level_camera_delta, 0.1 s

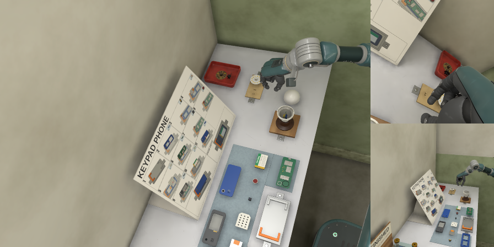R 96 1032 741, -1 100 -1, -89 0 45, 6, tips 15 32 124, 15 63 126, 6 43 72, -10 41 63, -21 39 58. Base. Camera 1148, -18 84 51, 98 20 0

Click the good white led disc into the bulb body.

R479513553501504500501t500499500i500500500m500500501r500500501l500500501 B500500500
